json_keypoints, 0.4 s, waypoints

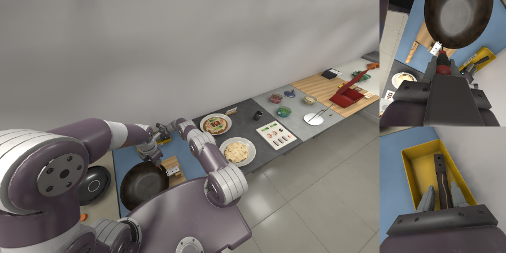R 623 -11 37, 25 73 -64, 97 -23 12, 40. L 302 17 310, 0 0 -100, 89 45 0, 31. Base. Camera 12 -32 892, 56 -25 -79, -41 -91 0
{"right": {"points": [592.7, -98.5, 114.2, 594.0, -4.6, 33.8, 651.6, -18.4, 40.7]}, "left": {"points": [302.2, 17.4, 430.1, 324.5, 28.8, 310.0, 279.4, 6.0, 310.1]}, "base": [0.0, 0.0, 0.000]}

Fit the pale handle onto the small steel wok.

{"right": {"points": [576.2, -123.2, 194.1, 574.3, -28.6, 113.8, 635.1, -42.3, 120.7]}, "left": {"points": [302.0, 17.6, 430.4, 320.2, 26.6, 310.4, 283.4, 8.2, 310.5]}}
